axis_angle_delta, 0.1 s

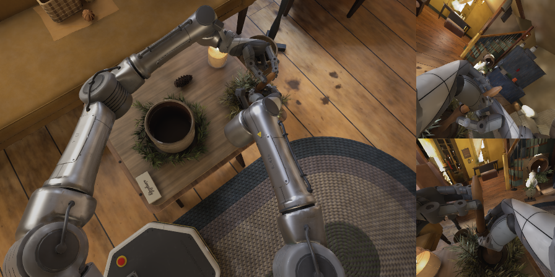R 725 341 805, 36 67 -65, 88 -47 0, 22, tips 15 30 134, 26 68 136, 6 68 135, -11 46 60. L 728 335 896, -18 -96 -20, -98 18 2, 13, tips 16 -32 134, 26 -61 136, 7 -62 135, -11 -46 60. Camera 348 134 1498, 19 24 -95, 81 -59 2

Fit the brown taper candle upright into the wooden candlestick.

right position: 0.0 0.0 0.0; rotation: 0.95 -0.33 0.02 0.1; gripper: 0.7; thumb: 0.1 2.4 -0.8; index: -0.3 -1.5 -0.5; middle: 0.0 -0.8 -0.3; ring: 0.0 0.0 0.0
left position: 0.1 0.5 -0.3; rotation: -0.98 0.20 0.01 3.5; gripper: 0.0; thumb: 0.1 -2.5 -0.8; index: -0.2 1.1 -0.4; middle: -0.1 1.1 -0.5; ring: 0.0 0.1 0.0
